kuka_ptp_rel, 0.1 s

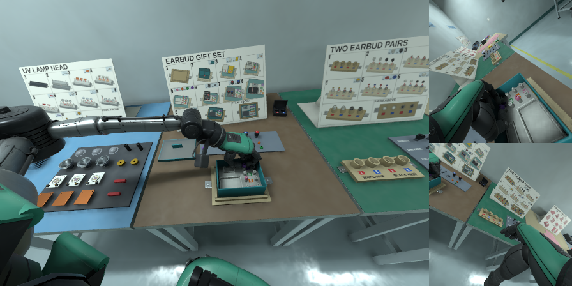R joints 92 135 -57 132 119 -67 -10, 302 -422 235, 0 0 -100, 98 21 0, 96, tips 15 -12 123, 21 106 124, 4 106 125, -13 107 122, -28 104 102. L joints 92 64 -93 125 85 -36 -8, 439 66 39, 6 -16 -98, -39 90 -17, 4, tips 18 -32 106, 18 -60 108, 7 -43 71, -10 -41 62, -21 -40 57. Torso joints 181. Base. Camera 170 32 425, 62 30 -72, 36 -93 -8

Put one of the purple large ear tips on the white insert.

L: PTP_REL {A1 0.84, A2 0.27, A3 0.90, A4 0.48, A5 1.08, A6 -1.15, A7 0.21}
L: GRIP(4.0)
L: SET_index({index_x 0.0, index_y -1.0, index_z 0.1})
